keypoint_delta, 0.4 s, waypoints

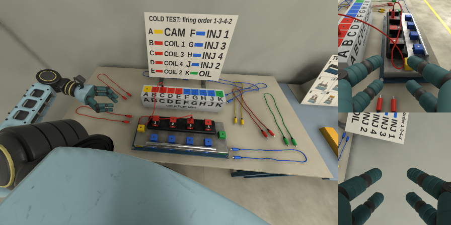R 454 153 228, -33 21 92, -16 -97 16, 30, tips 19 -23 131, 19 23 131, -19 23 131, -19 -23 131. L -249 396 297, 90 42 -14, -14 -5 -99, 30, tips 19 23 131, 19 -23 131, -19 -23 131, -19 24 131. Base. Head 25 58. Camera 1391, 0 85 53, 100 0 0

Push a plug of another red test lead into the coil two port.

R500500500499496501501505499t500500499i500500500m500500500r500500500 L503599493506488497509483506t500500500i500500500m500500500r500500500 B500500500
